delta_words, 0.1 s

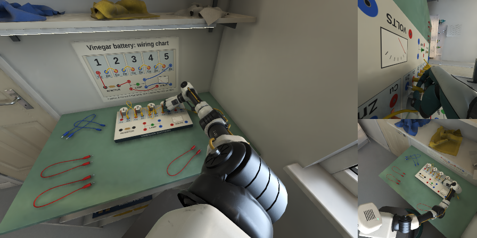R -87 576 670, -53 67 51, -70 0 -72, 2, tips 18 34 106, 18 57 108, 6 45 62, -10 43 56, -22 42 51. Base. Head -50 45. Camera 1483, 1 72 70, 100 -1 0

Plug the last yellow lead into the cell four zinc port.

R right 1 down 1 near 1 tipaway 0 close 2t500508496i502492496m500500500r500500500l500500500 B500500500
